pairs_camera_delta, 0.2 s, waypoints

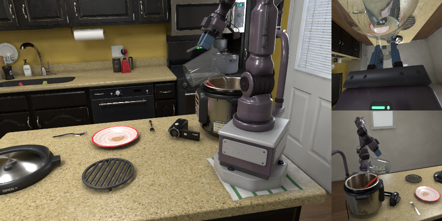R 154 -265 975, -47 86 18, 24 33 -91, 22. Camera 1420, -4 -94 -35

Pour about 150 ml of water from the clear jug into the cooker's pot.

position x=+1 y=-1 z=+0 rotation rx=-0.2 ry=-0.4 rz=+1.0 grip=-22
